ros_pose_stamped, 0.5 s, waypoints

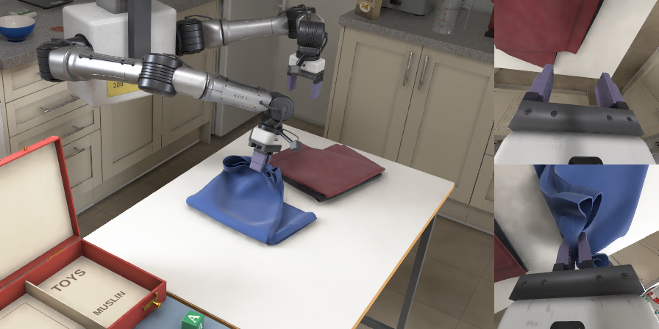R 581 83 90, 8 -36 -93, 22 -90 37, 10. L 484 330 229, 0 0 -100, -97 -26 0, 71. Base. Camera 1677 -999 969, -63 60 -50, 65 76 8
right_pose: {position: {x: 0.5809, y: 0.0828, z: 0.0905}, orientation: {x: 0.975, y: 0.116, z: 0.021, w: 0.189}}
right_gripper: {position: 0.0098}
left_pose: {position: {x: 0.4839, y: 0.3300, z: 0.2291}, orientation: {x: -0.792, y: 0.610, z: 0.000, w: 0.000}}
left_gripper: {position: 0.0707}
base: {forward: 0.0000, left: 0.0000, turn_left: 0.000}

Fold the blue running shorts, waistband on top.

right_pose: {position: {x: 0.5783, y: 0.0950, z: 0.0439}, orientation: {x: 0.970, y: 0.115, z: 0.028, w: 0.212}}
right_gripper: {position: 0.0067}
left_pose: {position: {x: 0.4839, y: 0.3304, z: 0.2292}, orientation: {x: -0.792, y: 0.610, z: -0.002, w: 0.004}}
base: {forward: 0.0002, left: -0.0001, turn_left: -0.001}
